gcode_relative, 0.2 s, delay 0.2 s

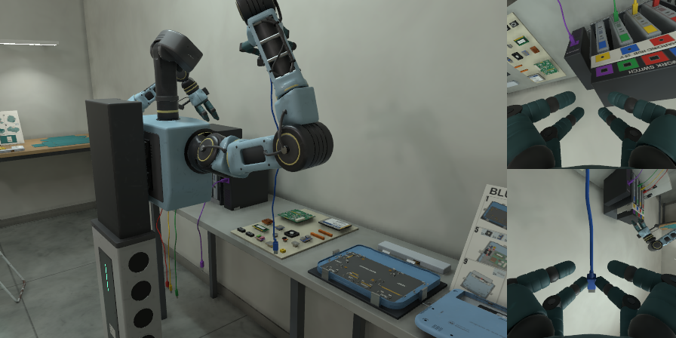R 233 -245 1384, 72 61 -33, -65 76 0, 36, tips 19 -26 111, 19 26 111, -19 12 130, -19 -12 130. L 414 331 1137, 49 -18 -85, 34 94 0, 37, tips 19 26 111, 19 -26 111, -19 -19 131, -19 18 131. Base. Camera -466 -1046 1324, 60 76 -24, 78 -62 -1

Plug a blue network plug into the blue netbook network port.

T1 G91 G1 X-0.4 Y1.9 Z0.4 A0.0 B0.0 C0.0 S36.5
T2 G91 G1 X-0.3 Y1.6 Z-0.3 A0.0 B0.0 C0.0 S36.5
M100 (base) -8.3 39.4 -0.1
